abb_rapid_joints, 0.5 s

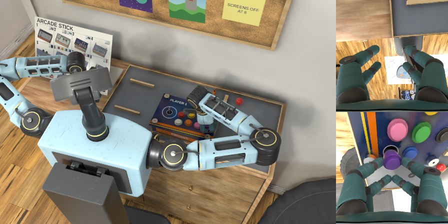R joints 113 76 -120 136 73 -90 58, 374 -315 109, 15 -27 -95, 99 5 14, 26, tips 19 -20 130, 19 23 131, -19 7 127, -19 -8 127. L joints 114 69 -106 137 -80 88 -33, 333 213 160, 0 0 -100, -17 -98 0, 44, tips 18 30 131, 19 -30 132, -19 -30 131, -19 30 131. Torso joints 808. Base. Camera -392 -354 1227, 57 17 -81, 26 -96 -1
T_ROB_R: MoveAbsJ [113.3,75.9,-120.2,135.9,72.9,-90.1,58.1], vmax, fine, tool0;
T_ROB_R: g_MoveTo 26.4;
T_ROB_R: Set_thumb [18.6,-19.9,130.4];
T_ROB_R: Set_index [18.6,22.7,130.9];
T_ROB_R: Set_middle [-18.6,7.1,126.6];
T_ROB_R: Set_ring [-18.6,-8.1,126.9];
T_ROB_L: MoveAbsJ [113.7,68.9,-106.5,137.4,-80.2,87.7,-32.9], vmax, fine, tool0;
T_ROB_L: g_MoveTo 44.5;
T_ROB_L: Set_thumb [18.5,30.3,131.2];
T_ROB_L: Set_index [18.6,-30.4,131.5];
T_ROB_L: Set_middle [-18.6,-30.2,131.3];
T_ROB_L: Set_ring [-18.6,30.3,130.8];
Set_torso [807.8];
Set_base [0.0,0.0,0.0];

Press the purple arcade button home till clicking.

T_ROB_R: MoveAbsJ [112.8,86.1,-119.2,138.3,70.3,-81.6,26.6], vmax, fine, tool0;
T_ROB_R: g_MoveTo 11.9;
T_ROB_R: Set_thumb [18.6,-10.1,127.4];
T_ROB_R: Set_index [18.6,7.0,126.0];
T_ROB_R: Set_middle [-18.6,6.6,126.8];
T_ROB_R: Set_ring [-18.6,-6.9,126.1];
T_ROB_L: MoveAbsJ [113.6,68.9,-106.5,137.4,-80.2,87.7,-32.9], vmax, fine, tool0;
T_ROB_L: g_MoveTo 44.9;
T_ROB_L: Set_thumb [18.5,30.5,131.2];
T_ROB_L: Set_index [18.6,-30.7,131.5];
T_ROB_L: Set_middle [-18.6,-30.5,131.3];
T_ROB_L: Set_ring [-18.6,30.6,130.9];
